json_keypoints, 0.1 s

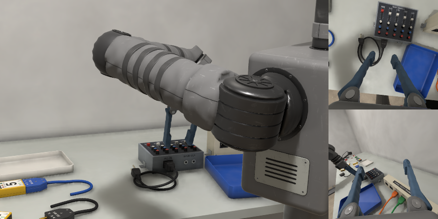R 405 -527 1138, 91 42 -7, 42 -91 -2, 124. L 519 -168 968, 30 -16 -94, -47 -88 0, 51. Camera -427 1001 1446, 63 -73 -25, -76 -66 2
{"right": {"points": [295.9, -577.3, 1146.5, 374.8, -461.9, 1139.7, 434.7, -592.9, 1136.7]}, "left": {"points": [482.9, -149.1, 1081.1, 501.9, -199.6, 968.1, 535.8, -136.7, 968.2]}}

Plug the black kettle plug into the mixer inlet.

{"right": {"points": [296.2, -577.1, 1146.6, 375.2, -461.8, 1139.7, 434.9, -592.8, 1136.7]}, "left": {"points": [476.2, -144.0, 1090.3, 494.6, -195.3, 977.6, 528.6, -132.4, 977.2]}}
